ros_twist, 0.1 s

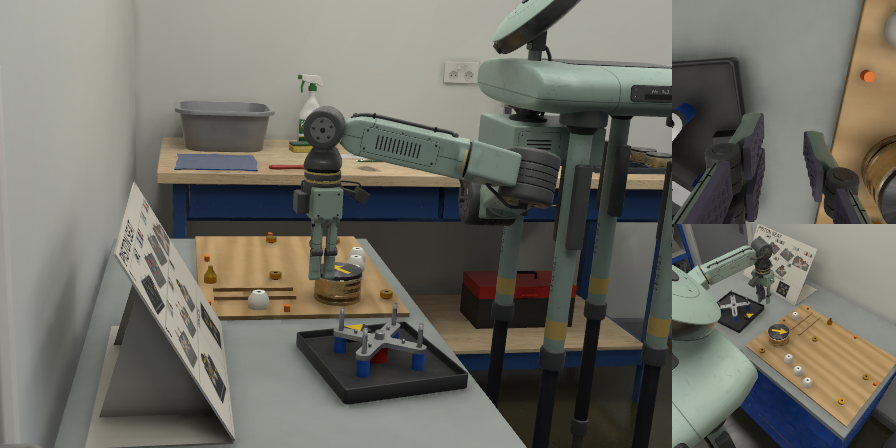R 638 276 977, 0 0 -100, 12 -99 0, 27. Base. Camera 874 1636 1415, -18 -95 -25, -98 18 5

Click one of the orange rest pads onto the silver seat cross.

twist: {linear: {x: 0.099, y: -0.184, z: -0.023}, angular: {x: -0.02, y: -0.02, z: -0.04}}
gripper: {position: 0.027}
cmd_vel: {linear: {x: 0.000, y: 0.000}, angular: {z: 0.00}}
